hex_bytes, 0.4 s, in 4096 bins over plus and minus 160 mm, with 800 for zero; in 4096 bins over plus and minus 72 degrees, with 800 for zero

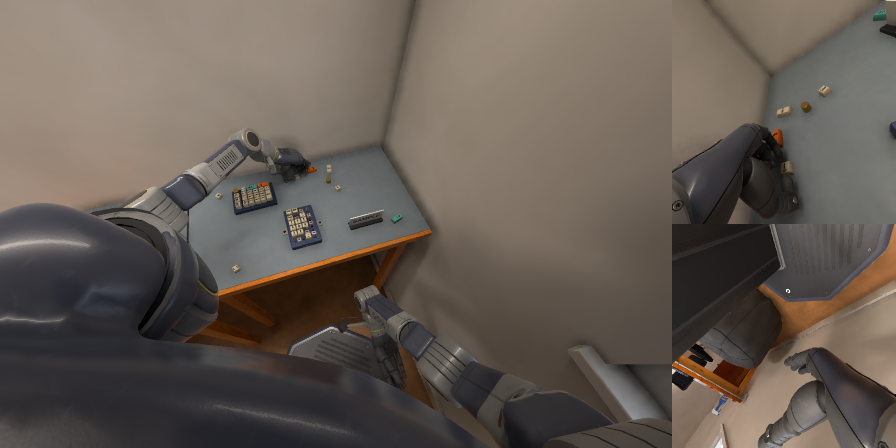R 167 781 -49, 34 -27 -90, 12 96 -24, 96, tips 15 -12 123, 21 106 124, 4 106 125, -13 107 122, -28 104 102. L -140 633 580, 5 100 3, -81 6 -58, 16, tips 17 -25 107, 17 -69 108, 6 -43 74, -10 -40 66, -21 -39 60. Base. Camera 1437, 0 86 52, 100 0 0

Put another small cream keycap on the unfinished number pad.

8008008008008008000008008008008008008008008008008008008008008008007FD80381B800800800E6680D7F880181383F801800800800800800800800800800800800800
